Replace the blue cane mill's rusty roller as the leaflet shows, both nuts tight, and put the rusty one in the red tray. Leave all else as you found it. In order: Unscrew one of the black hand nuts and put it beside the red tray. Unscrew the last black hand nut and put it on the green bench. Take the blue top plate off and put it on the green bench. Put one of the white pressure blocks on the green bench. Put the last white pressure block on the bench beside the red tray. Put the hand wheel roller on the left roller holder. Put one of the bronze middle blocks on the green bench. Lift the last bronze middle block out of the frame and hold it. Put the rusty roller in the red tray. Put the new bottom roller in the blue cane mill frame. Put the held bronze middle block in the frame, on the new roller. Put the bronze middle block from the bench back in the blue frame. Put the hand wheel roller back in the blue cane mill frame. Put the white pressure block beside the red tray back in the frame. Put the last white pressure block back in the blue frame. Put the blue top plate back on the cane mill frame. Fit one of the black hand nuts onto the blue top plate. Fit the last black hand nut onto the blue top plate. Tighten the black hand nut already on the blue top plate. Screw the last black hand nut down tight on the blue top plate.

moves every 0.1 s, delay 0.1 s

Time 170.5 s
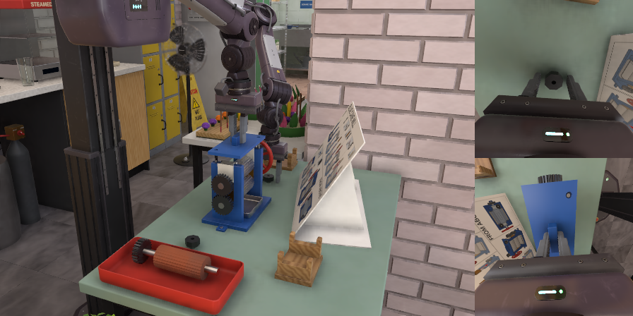C520 R501590517500600500408500539015e461486465 L526640569500600499593500463053e518516621

hold
hold
R498505500500500500505
R498511500
R498512500
R499508499
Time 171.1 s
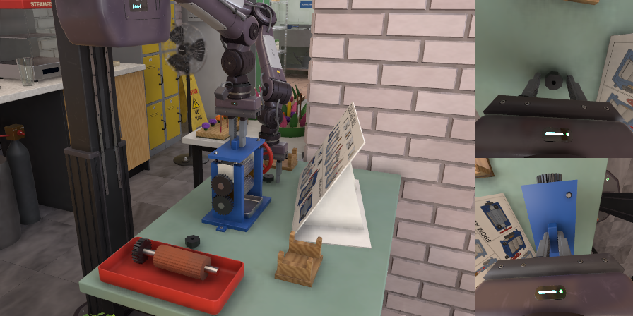C520 R501593517500600500408500539015e462489466 L526640569500600499593499463053e518516621

R498504499
hold
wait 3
R498501499500500500537 L499499500500500500460
L499499500500500500460
L499499500501500500460
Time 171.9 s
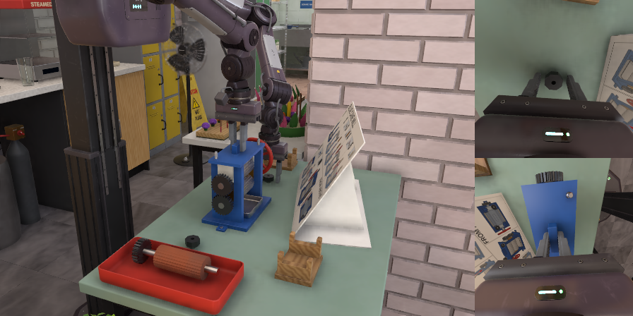C520 R501595517500600500408500539015e462490465 L526640569500600499593500463053e518516621

hold
L499499499
R499500500 L499499499500500500460
L499499500499500500467
hold
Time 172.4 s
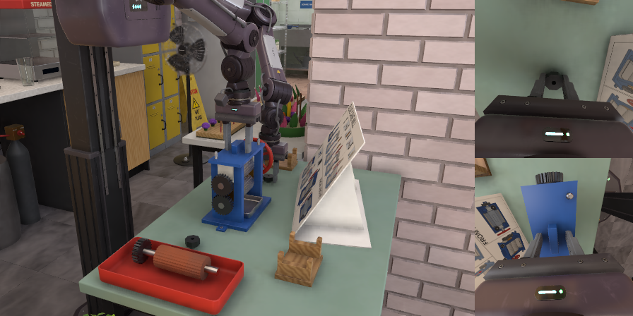C520 R501596517500600500408500539052e462490466 L526640569500600500593500463032e518517621

R498496500 L498496500
R498491500 L498492500
R499485499 L498481498501499499500
R499479499 L497467495501497500500
R494476493500493500500e496482493 L496456490500492500500e506481507
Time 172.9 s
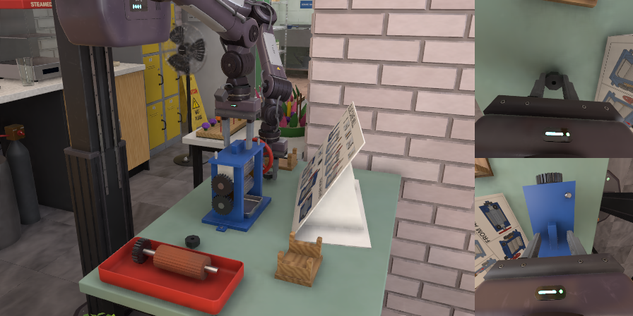C520 R501592517500600500408500539052e461488465 L526636569500600500593500463032e519515623

R486477480500481500500e488476484 L494451483500485500500e504488501
R479488467500469500500 L492449478500481500500e506485497
R473505458500459500500 L491448476500479500500
R471517453500455500500 L492448474500478500500
R471521453500454500500 L491449474501478501500
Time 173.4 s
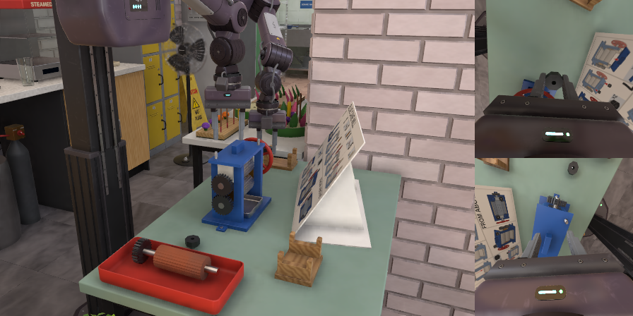C520 R492586502500600500401500488052e450478451 L523607558501600499600499495032e522504624

R473527458500458500500e470516474 L490452470501475501500e511479474
R478536466500465500500e473533476 L489457465500470501500e512471463
R480545470500471500500e475542484 L487463460500466500500e510468455
R484549474500474500500e482538492 L486471456500462500500e507468450
R485550477500476500500e488533497 L489486463500467500500e501477456
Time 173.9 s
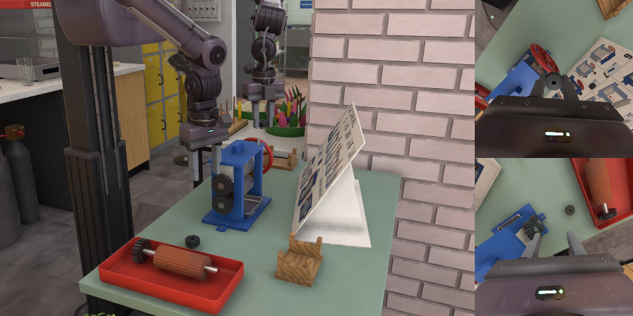C520 R480603483500600500427500431052e437489442 L518586542501600500591500542032e527493611

R486549478500478499500e489530500 L493505479500480500500e500495472
R488541482499482499500e489528501 L496515492499491501500e499507487
R491529489499486499500e493521502 L499512499
R495517495500491499500 L500508502499499500500
R497506498 L500506502
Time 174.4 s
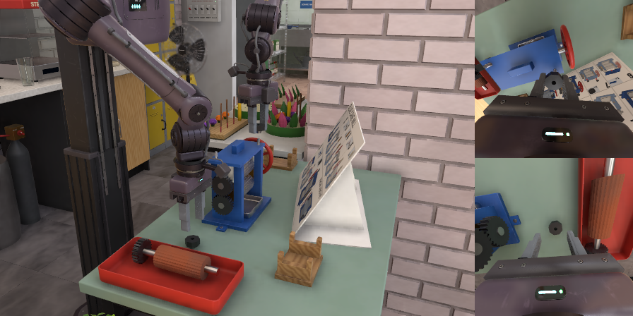C520 R473628471500600500459500409052e431505441 L515587530500600500571500570032e527489597

L499505501
hold
hold
R500499501
hold
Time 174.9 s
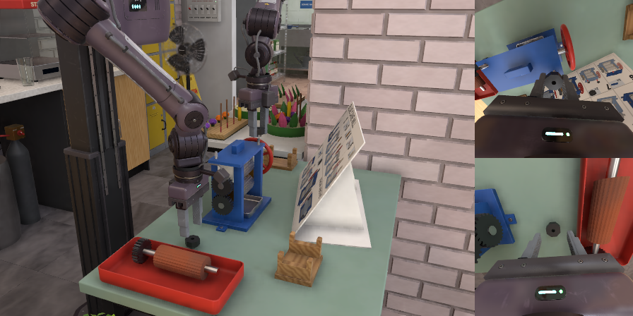C520 R473629471500600500461500408052e430505441 L515589530500600500571500570032e527490597

hold
hold
R500500502 L500499503
hold
R500499502
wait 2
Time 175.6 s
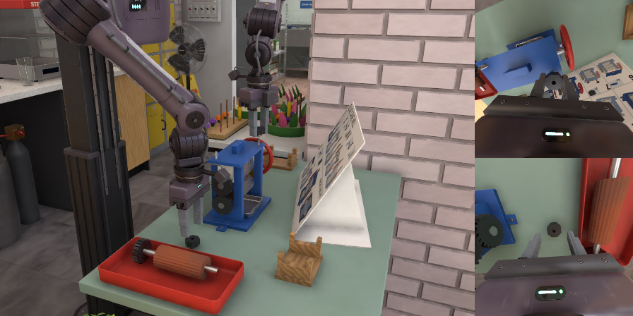C520 R473629471500600500461500408052e431505441 L515589531500600500571500570032e527490598

R499509500500499500500 L499501501
R499518500 L499503501
R499520500 L499504501
R500517501 L500503500
R499513501 L500503501
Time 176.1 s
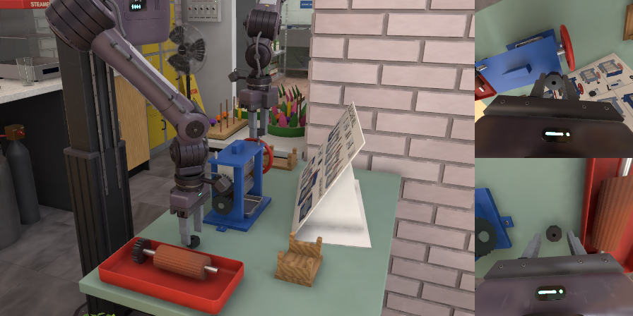C520 R473636471500600500461500408052e433510444 L515590531500600500571500570032e527491597

R499508501 L499503501
R498504501e500507503 L499503501
Re499505502 L499502501
hold
hold
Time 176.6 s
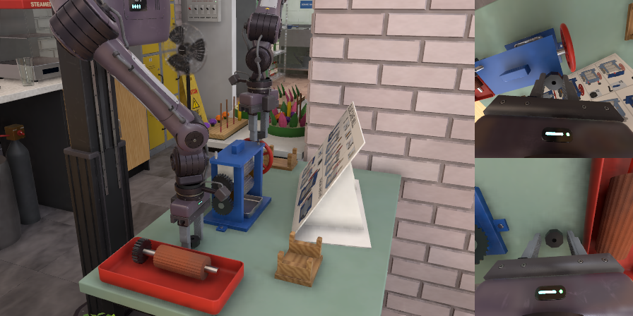C520 R473640471500600500461500408052e432512445 L515592531500600500571500570032e527492597

hold
R499499501500500500460
R499499501500500500460
R500499500500500500460
R500499500499500500460
R499499501499500500467
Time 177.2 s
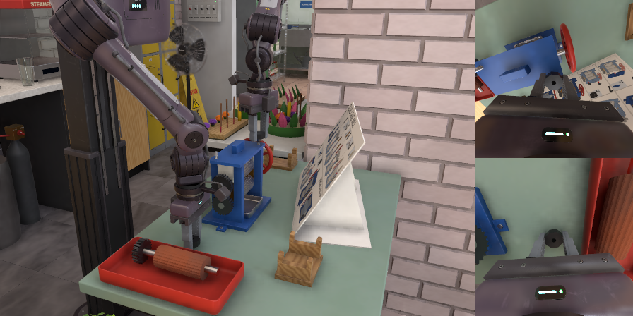C520 R473640471500600500461500408032e432512445 L515592531500600500571500570032e527492597

hold
R499499501 L499501501
R499494501 L499506501
R499487500500498500500 L499511501500503500500
R500475499500492500500 L499508501500519500500
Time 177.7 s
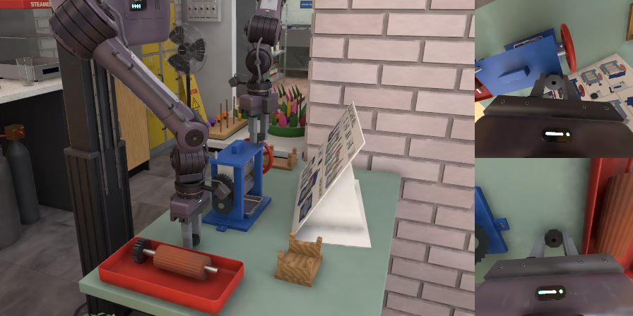C520 R473638471500600500462500408032e432512445 L515594531500600500572500570032e526493597

R500464499500483500500 L499504501500537500500
R498460497500469500500e492475488 L499504501500548500500e501489491
R498462496500457501500e492475489 L499504501500553500500e500486490
R498465495500452501500e491479491 L499504501500556499500e500487490
R498466495500452501500e490480492 L499504501500556499500e499488490
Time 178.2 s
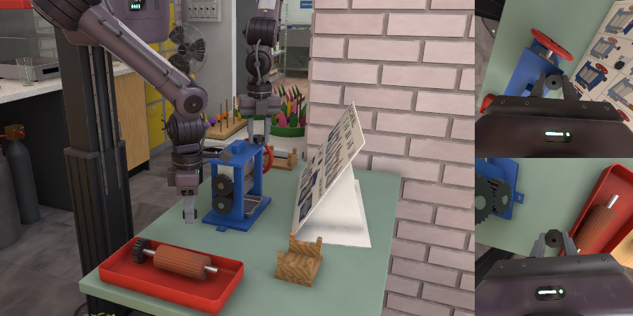C520 R473617469500600499525499403032e427498438 L515594531500600500599500488032e526486593

R497467496500452500500e488483493 L499504501500556499500e498488489
R497467496500451500500e489482494 L499504501500556499500e497487487
R497467495500451501500e491480495 L499504501500556499500e497487488
R498467495500451501500e489484495 L499504501500557499500e497490489
R498468496500452500500 L499504501500557499500e498495493
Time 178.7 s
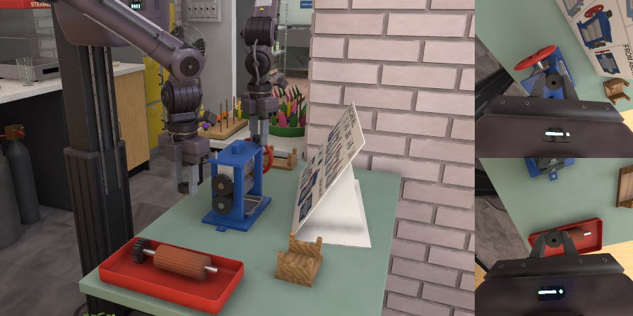C520 R471601467500600500588500453032e421489435 L515594531500600500549500413032e525480589

R498470496500456500500 L499504501500556499500e499502496
R498476497500465501500 L499504501500556499500e500503498
R499484499500475501500 L499504501500556499500e500504498
R499492500500487500500 L499504501500557499500e500504498
L499504501500557499500e500502499
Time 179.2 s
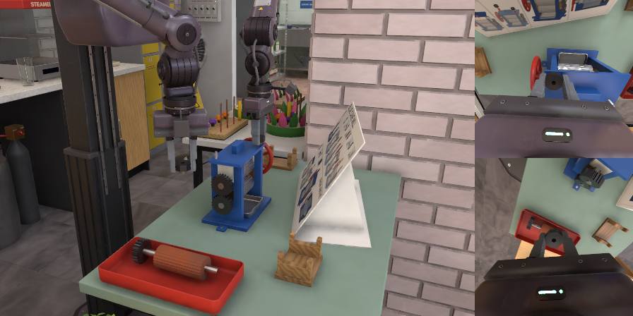C520 R470588465500600500598500518032e416480433 L515594530500600500439500421032e525478588

L499504501500556499500e500503499
L499504502500556499500e500502499
L499504502500556500500e500501498
L499504502500556500500e500503498
L499504502500556500500e500505499
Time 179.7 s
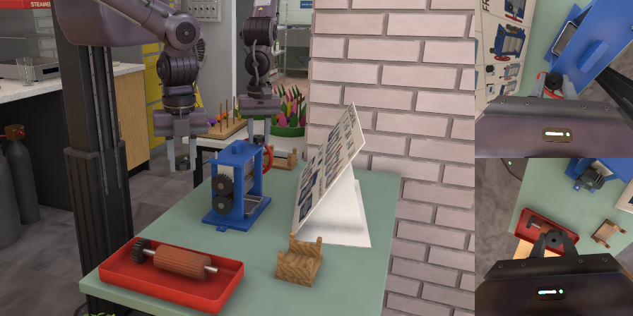C520 R470588465500600500598500518032e416480433 L515595530500600500401500514032e525478587

L499504502500557500500e500504499
L499504502500557500500e500503498
L499504502500555500500e499499496
L499504502500548500500e498495494
L499503502500538500500e497496491
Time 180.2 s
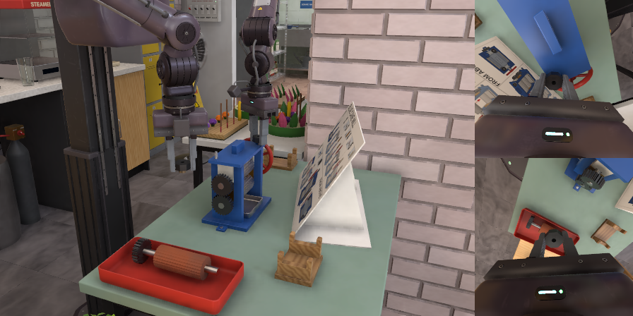C520 R470589465500600500598500518032e416480433 L515595530500600500453500588032e525477587

L499503501500522500500
hold
hold
hold
L499503502500501500514
hold
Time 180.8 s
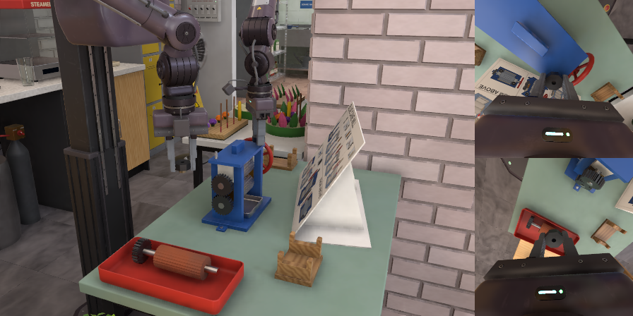C520 R471588465500600500598500518032e416480433 L515595530500600500478500597032e524475585

hold
hold
hold
L500500501
L499499501500490500500
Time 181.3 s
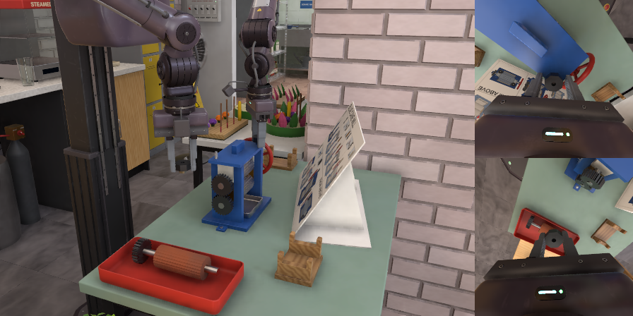C520 R471589465500600500598500518032e416480433 L515596530500600500479500598046e524475585

L499499501499474500500
L499499502499461500500
L500499502500452500500
L500500501500447500500
L500500501500446500500
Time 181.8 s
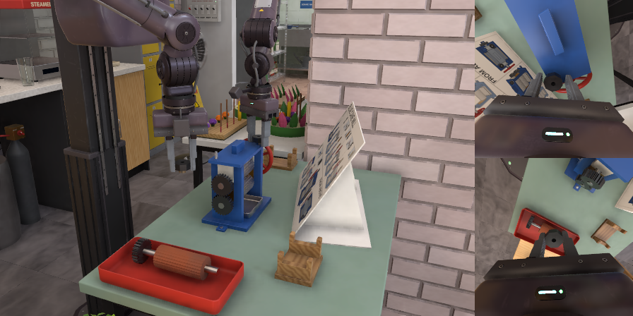C520 R471588465500600500598500518032e416480433 L515595530500600500424500565046e526482590

L499499501500445500500
R499499501 L499499501500445500500
L499499502500446499500e500513504
L499499502500446499500
L500499501499446500500
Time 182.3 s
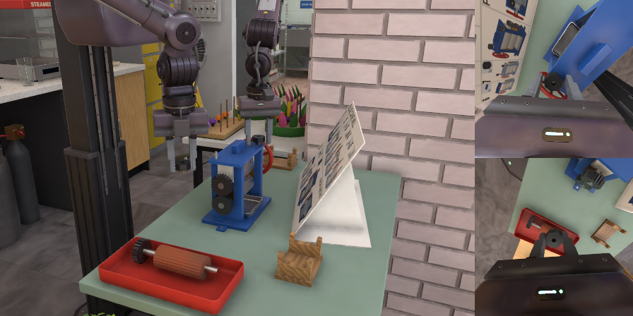C520 R471588465500600500598500518032e416480433 L515595531500600500403500477046e526489594

L500500501499446500500
L500499501500446500500e499513502
L499499501500446500500
L499499501500446500500
L499499502500446500500
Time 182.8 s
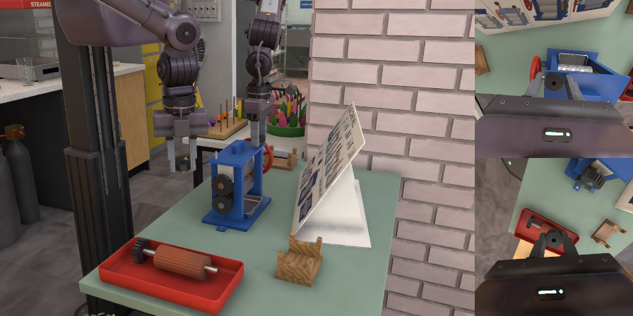C520 R471588465500600500598500518032e416480433 L515595530500600500470500405046e526496597

L499500502500446500500e499505500
L499500501499445500500e500499498
L500498501499446500500
L500499501500446500500e500500498
L499499501500446500500e500498496
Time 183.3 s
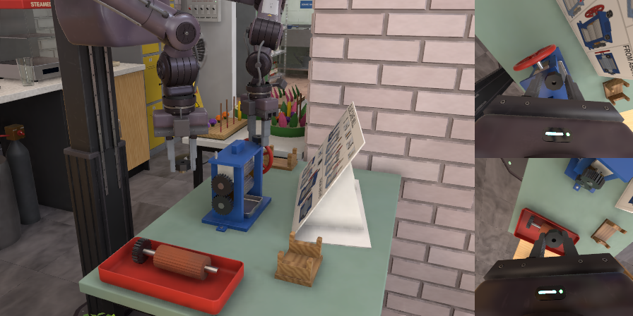C520 R471588465500600500598500518032e416480433 L515595530500600500566499425046e526500599

L499499501500445500500e500497496
L499499502500450500500
L499499501500458500500e500502500
L499500502500471500500
L500499501500487500500
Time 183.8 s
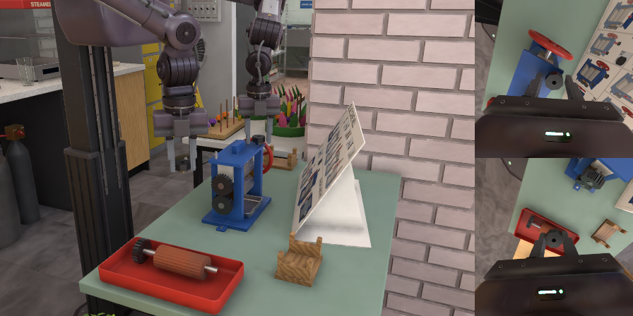C520 R471588465500600500598500518032e416480433 L515595530501600500599499511046e526499598

Le500498498
hold
hold
L499500502500500500460
L499499502500500500460
L499499501500500500460
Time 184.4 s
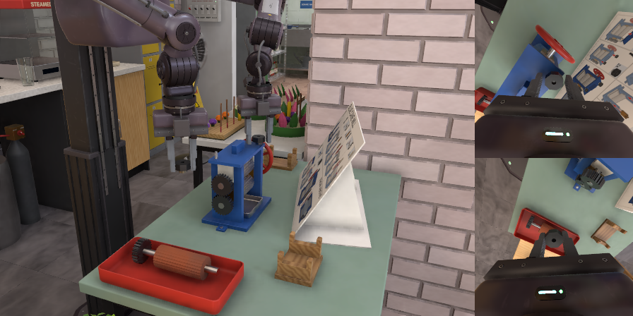C520 R471588465500600500598500518032e416480433 L515595530500600500598500522046e526499598

hold
L499500501499500500460
L499500501499500500467
hold
hold
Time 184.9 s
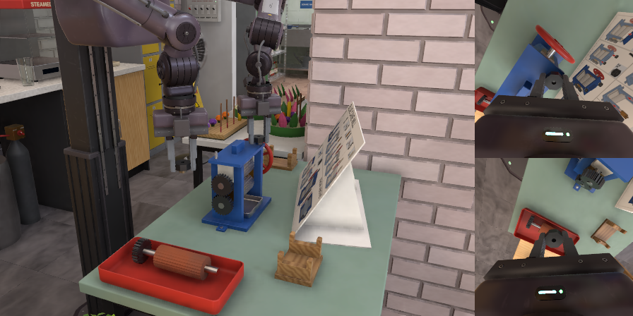C520 R471588465500600500598500518032e416480433 L515595530500600500598500522032e526499598

L499500501500509500500
L499500501500526500500
L499500501500540500500
L499500501500549500500e501488493
L499500501500553500500
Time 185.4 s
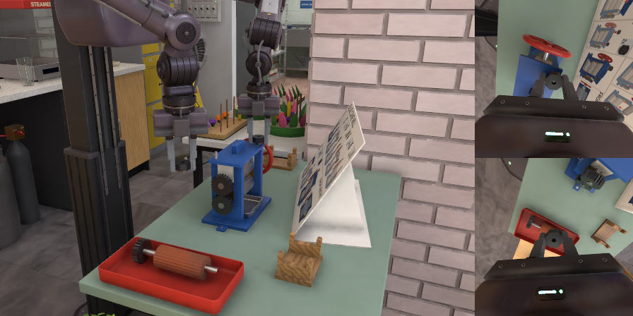C520 R471588465500600500598500518032e416480433 L515595530500600500595500468032e526495597

L499500501500554500500
L499500501500554500500e501485494
L499500501500555500500
L499500501500555500500
L499500501500554500500
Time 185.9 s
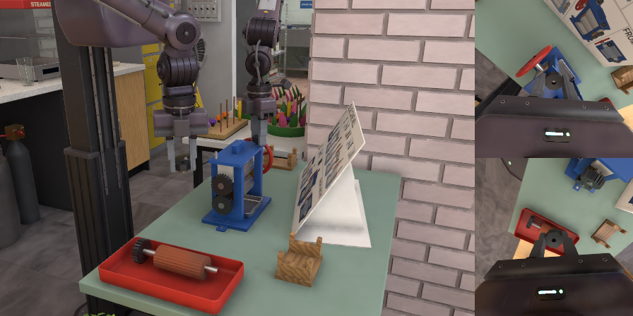C520 R471588465500600500598500518032e416480433 L515595530500600500531500405032e526489594

L499500501500554500500e499485490
L499500501500554499500
L499500501500554499500
L499500501500554499500
L499500501500555499500
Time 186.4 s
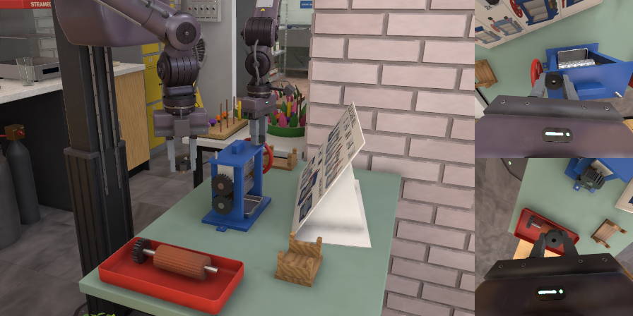C520 R471588465500600500598500518032e416480433 L515595530500600499434500424032e526481590

L499500501500555499500e498492493
L499500501500555499500e499497496
L499500501500554499500e499499496
L499500501500554499500e500503499
L499500501500555499500e500503499
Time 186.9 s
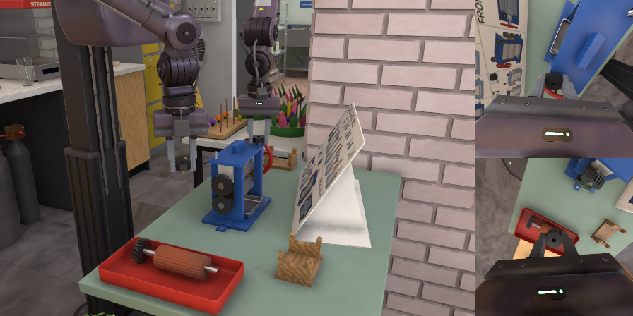C520 R471588465500600500598500518032e416480433 L515595530500600500402500518032e525477588

L499500501500554499500e500501499
L499500501500554499500e500502499
L499500501500550499500
L499500501499543499500
L499500501499529499500
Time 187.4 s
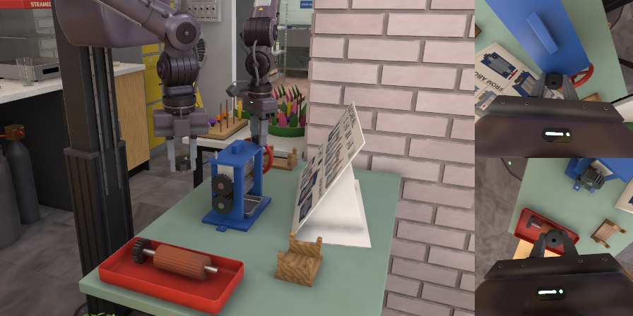C520 R471588465500600500598500518032e415480433 L515595530500600500460500592032e525477587

L499500501499513499500
hold
hold
L499500501499499499514
hold
hold
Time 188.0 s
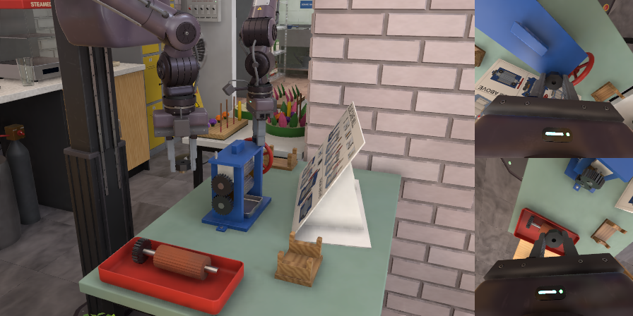C520 R471588465500600500598500518032e415480433 L515595530500600500479500598032e524475585

hold
L500499501500497500500
L500499501500483500500
L500499501499467500500
L500500502499455500500
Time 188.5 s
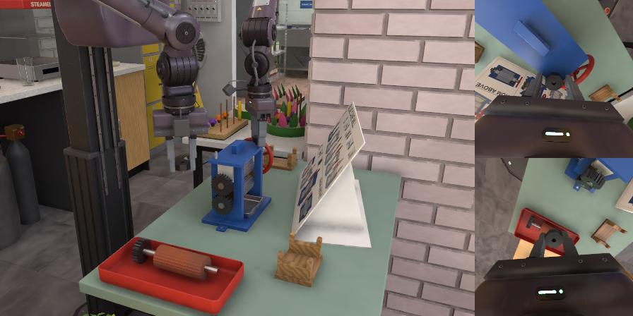C520 R470588465500600500598500518032e415480433 L515595530500600500468500595046e524476586

L500499502500448500500
L499499502500446500500
L500500501500446499500
L500500501500446500500
L499499501499445500500
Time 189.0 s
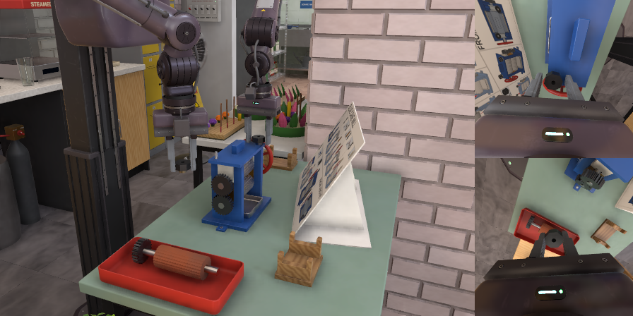C520 R471588465500600500598500518032e415480433 L515595531500600500404500529046e526484592

L499499501499445500500
L499500502500446500500
L500500502500446500500
L500500501500446500500e499511502
L499500501500446500500
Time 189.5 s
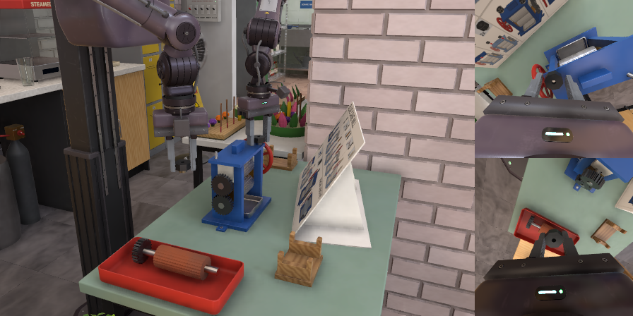C520 R471588465500600500598500518032e415480433 L515595531500600500434500425046e526494597

L499499501500446500500
L499499501500446500500
L499499501500446500500e498510500
L499500502500446500500e500500499
L500500501500446500500
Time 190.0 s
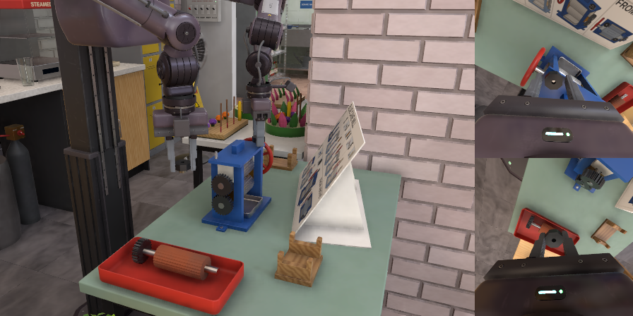C520 R471588465500600500598500518032e416480433 L515595530500600500521500402046e526499598

L500499501500446500500e500499498
L499499502500445500500
L499499501500446499500e500498497
L499500502500447500500e500499498
L500499501499454500500e500500500
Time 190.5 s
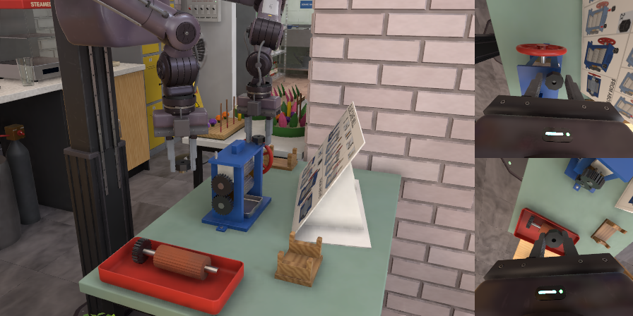C520 R471588465500600500598500518032e416480433 L515595531501600501595500468046e526499598

L499500501499463500500e500498497
L499499501500479500500
hold
hold
L499500501500500500460
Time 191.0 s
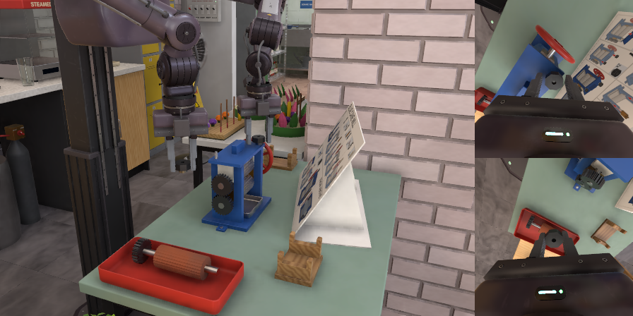C520 R471588465500600500598500518032e416480433 L515595530500600500598500522046e526498598

L499500502500500500460
L500500502500500500460
hold
L499499501500500500460
hold
L499499501499503500500
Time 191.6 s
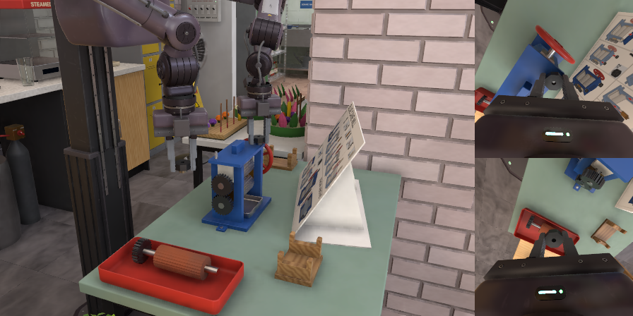C520 R471588465500600500598500518032e416480433 L515595531500600500598500522032e526499598

L499499501500517500500
L499499501500533500500e501490494
L499499501500545500500
L499499501500552500500
L499499501500554500500e501487494
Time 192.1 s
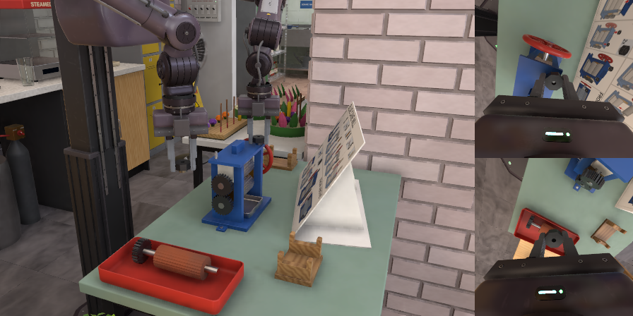C520 R471588465500600500598500518032e416480433 L515595531500600500598500478032e526495597

L499499501500554500500
L499499501500554500500
L499499501500555500500e499486489
Re504500501 L499499501500555500500
L499499501500554500500
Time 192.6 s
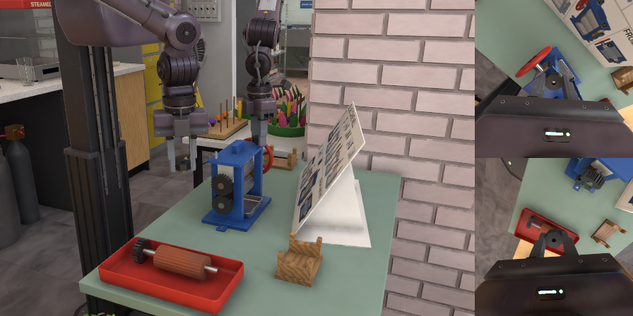C520 R471588465500600500598500518032e416480433 L516595531500600500531500405032e526488594

L499499501500554499500e498485490
L499499501500555499500
L499499501500555499500
L499499502500554499500
L499499502500554499500e498494493
